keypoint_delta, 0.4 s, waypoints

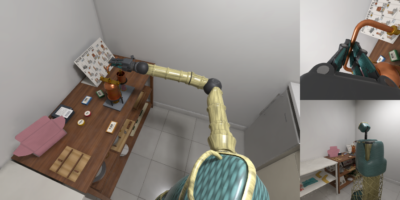R -274 704 915, -94 4 35, 3 100 -2, 11. Base. Camera 1091, -1 78 62, 100 1 0

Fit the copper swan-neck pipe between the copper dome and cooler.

R500536497503501509501480510 B500500500
